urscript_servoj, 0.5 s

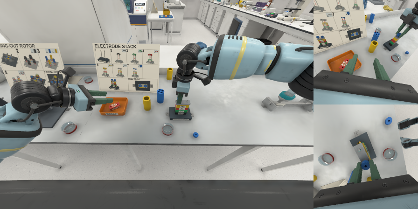R joints 125 25 -105 89 -79 81 163, 533 -112 131, 0 0 -100, -98 20 0, 22. L joints 48 53 -16 128 -110 65 0, 496 218 180, 57 -59 -57, -72 -70 0, 48. Torso joints 440. Base. Head 0 49. Camera 173 0 500, 66 0 -75, 0 -100 0
servoj([2.1730, 0.4306, -1.8275, 1.5459, -1.3808, 1.4110, 2.8508]) # right
rq_move(204) # right
servoj([0.8432, 0.9286, -0.2735, 2.2297, -1.9184, 1.1365, -0.0005]) # left
rq_move(144) # left
set_torso([0.440])
set_base([0.000, 0.000, 0.0000])
set_head([-0.0001, 0.8493])

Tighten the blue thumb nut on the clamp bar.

servoj([2.1722, 0.4356, -1.8255, 1.5539, -1.3899, 1.4075, 2.8179]) # right
rq_move(180) # right
set_base([0.000, 0.000, -0.0001])
